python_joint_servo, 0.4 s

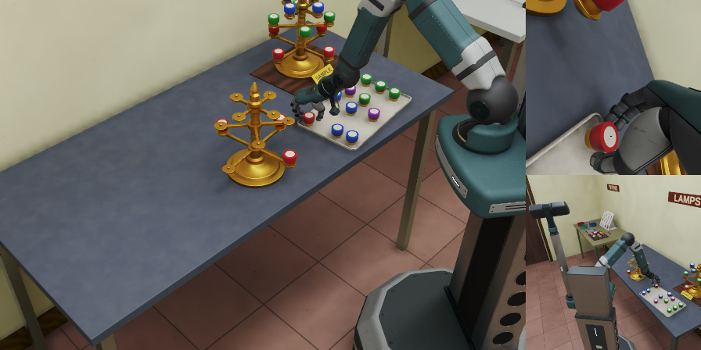R joints 52 46 116 -22 -28, 389 -426 36, -15 -27 -95, 87 -50 0, 40, tips 15 19 124, 24 74 125, 6 75 125. Torso joints 630. Base. Camera 755 1187 1240, -10 -74 -66, -99 14 0
arm.servo_j([0.908, 0.798, 2.026, -0.388, -0.495])
arm.gripper.move(0.040)
arm.move_thumb(0.015, 0.019, 0.124)
arm.move_index(0.024, 0.074, 0.125)
arm.move_middle(0.006, 0.075, 0.125)
torso.move(0.630)
base.move(0.000, 0.000, 0.000)

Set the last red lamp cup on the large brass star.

arm.servo_j([0.908, 0.803, 2.025, -0.393, -0.495])
arm.gripper.move(0.031)
arm.move_thumb(0.015, 0.024, 0.124)
arm.move_index(0.024, 0.070, 0.125)
arm.move_middle(0.006, 0.070, 0.125)
